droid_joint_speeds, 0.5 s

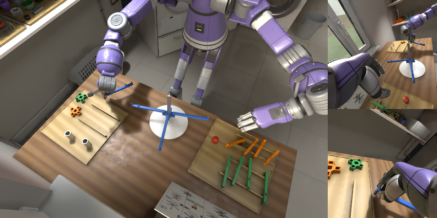R joints 92 26 -92 48 62 -104 153, 548 -326 82, 6 -7 -100, -61 -79 2, 7, tips 15 34 124, 24 56 126, 6 57 125, -10 43 55. L joints 81 56 -29 66 99 -94 -37, 525 363 318, -11 -24 -96, -68 72 -11, 45, tips 15 -17 124, 21 -77 125, 4 -77 125, -12 -78 122. Torso joints 479. Base. Camera 933 236 918, -45 -24 -86, -44 90 -1

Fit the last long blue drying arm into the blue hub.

[0.00, 0.02, 0.00, 0.06, 0.00, -0.02, 0.03, 1.00, 0.000, 0.000, 0.000, 0.000, 0.000, 0.000, 0.000, 0.000, 0.000, 0.000, 0.000, 0.000, -0.02, 0.02, 0.01, 0.01, 0.01, 0.00, 0.00, 0.53, 0.000, 0.000, 0.000, 0.000, 0.000, 0.000, 0.000, 0.000, 0.000, 0.000, 0.000, 0.000, 0.000, -0.008, 0.009, -0.030]
